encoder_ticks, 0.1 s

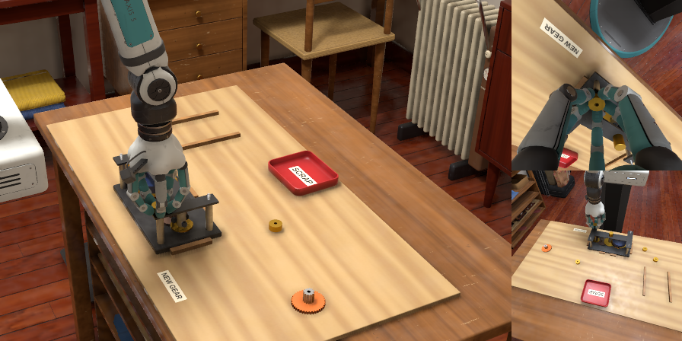R joints 4 23 142 0 15 -80, 375 -22 867, -1 0 -100, 25 97 0, 20, tips 0 -19 147, 17 -6 147, 10 15 146, -10 15 147, -17 -6 146. Torso joints 724. Base. Camera -70 -1248 1748, 39 75 -53, 89 -46 1
2095,2313,3663,2050,2219,1140,20,0,-19,147,17,-6,147,10,15,146,-10,15,147,-17,-6,146,724,0,0,2048

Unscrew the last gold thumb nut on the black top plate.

2093,2312,3664,2040,2216,849,5,0,-5,139,-2,1,136,2,-1,136,1,-1,136,1,1,135,724,0,0,2048
